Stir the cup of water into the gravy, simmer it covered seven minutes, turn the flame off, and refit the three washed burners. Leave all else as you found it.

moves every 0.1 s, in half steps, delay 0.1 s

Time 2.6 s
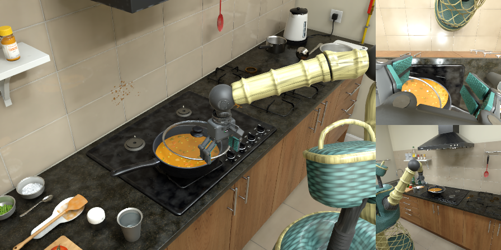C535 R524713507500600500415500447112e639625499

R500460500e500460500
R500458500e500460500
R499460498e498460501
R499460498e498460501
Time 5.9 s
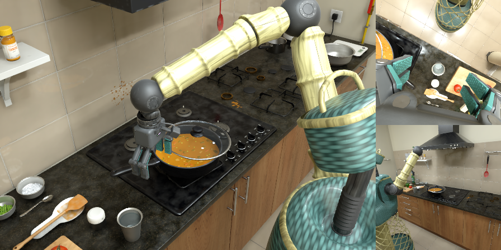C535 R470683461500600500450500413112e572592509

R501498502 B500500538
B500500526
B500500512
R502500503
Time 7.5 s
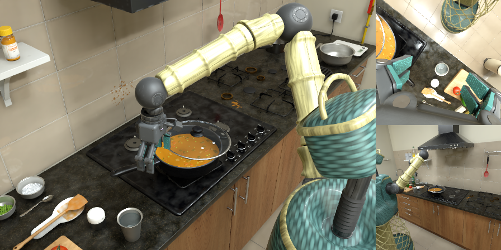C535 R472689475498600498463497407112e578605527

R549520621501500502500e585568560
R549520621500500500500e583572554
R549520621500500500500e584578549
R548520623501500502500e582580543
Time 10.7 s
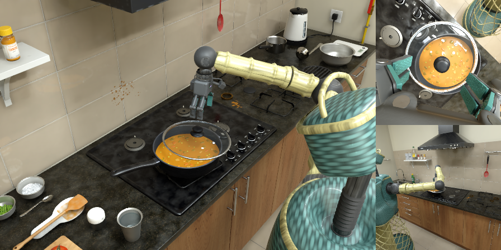C535 R510712570494600493464492407112e628685559

hold
hold
hold
hold
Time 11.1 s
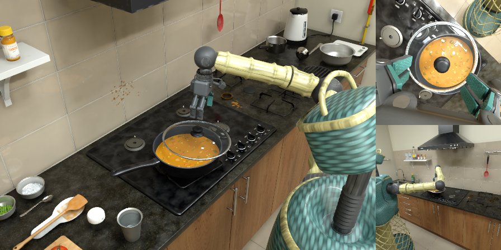C535 R510712570494600494464492407112e628685559

hold
hold
hold
hold
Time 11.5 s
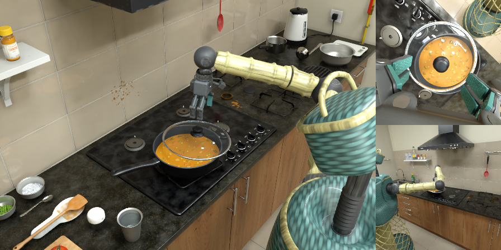C535 R510711569494600494464492407112e628685559

hold
hold
hold
hold
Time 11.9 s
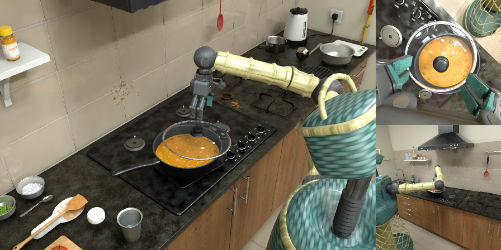C535 R510711569494600494464492407112e628686559

hold
hold
hold
hold
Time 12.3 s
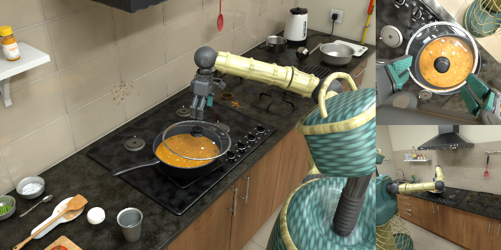C535 R510712570494600494464492407112e628686559

hold
R497496492
R495494491
R497494490
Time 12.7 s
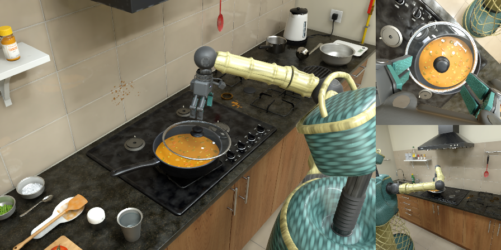C535 R510711569494600494464492407112e628685559

R498496491
hold
hold
hold
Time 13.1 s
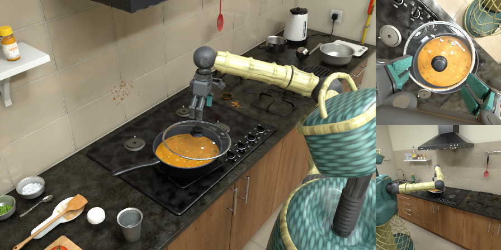C535 R510710568494600494464492407112e628684559

hold
hold
hold
hold
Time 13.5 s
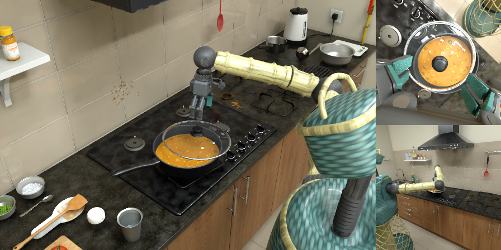C535 R510711568494600494464492407112e628685559

hold
hold
R495512494500500500463
R491528492
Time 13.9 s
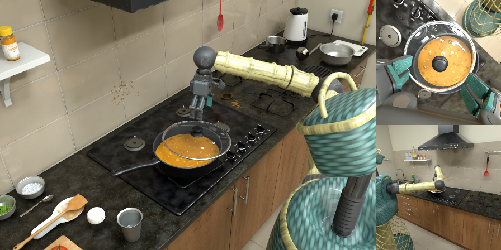C535 R510711568494600494464492407112e628685559

R488548491
R487560490
R490556490500500503500
R494548492
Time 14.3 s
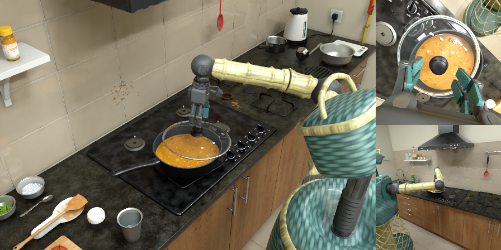C535 R507720566494600494464492407075e628686559

R496538495
R496526495
R498514497
hold
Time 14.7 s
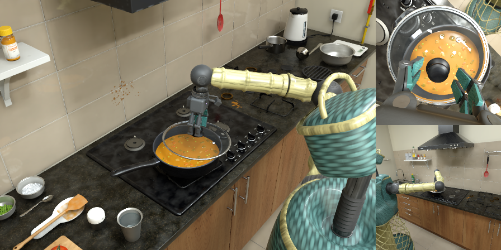C535 R506729566493600493464492407075e628688559

R499498496
R499498496500500500460
R500498497500500500460
R500498497500500500460
